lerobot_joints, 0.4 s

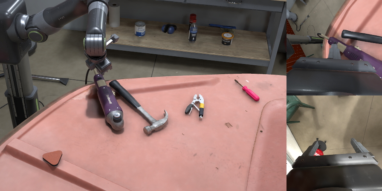R joints 49 11 68 14 -116 8, 641 -234 1126, 0 0 -100, 0 100 0, 110. L joints -16 128 82 128 -109 -52, 315 570 1414, -51 -6 -86, 55 74 -38, 0. Torso joints 935. Camera 1607 913 2316, -79 -10 -61, -16 99 3
{"right_j1.pos": 48.7, "right_j2.pos": 11.4, "right_j3.pos": 68.3, "right_j4.pos": 13.8, "right_j5.pos": -115.8, "right_j6.pos": 8.3, "right_grip.pos": 100, "left_j1.pos": -16.4, "left_j2.pos": 127.7, "left_j3.pos": 82.3, "left_j4.pos": 128.0, "left_j5.pos": -109.3, "left_j6.pos": -51.5, "left_grip.pos": 0, "t1.pos": 934.8}

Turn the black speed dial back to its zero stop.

{"right_j1.pos": 48.8, "right_j2.pos": 11.4, "right_j3.pos": 68.2, "right_j4.pos": 13.7, "right_j5.pos": -115.7, "right_j6.pos": 8.3, "right_grip.pos": 100, "left_j1.pos": -12.4, "left_j2.pos": 127.7, "left_j3.pos": 91.4, "left_j4.pos": 121.8, "left_j5.pos": -111.2, "left_j6.pos": -56.8, "left_grip.pos": 0, "t1.pos": 934.8}
